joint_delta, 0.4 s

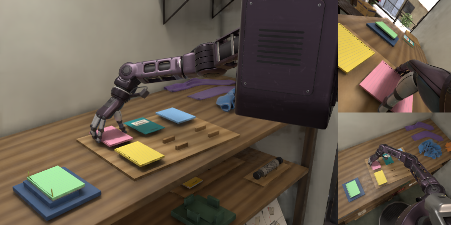R joints 57 31 -61 49 99 -63 -68, 580 -171 29, -3 3 -100, 36 93 2, 81, tips 13 -11 103, 17 86 105, 4 83 105, -11 83 102, -23 84 88. Torso joints 698. Base. Camera -64 638 484, 45 -82 -35, -88 -47 0

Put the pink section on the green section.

R502504500508499498507484t498516504i500493502m500497500r500499500l500497502 B500500500
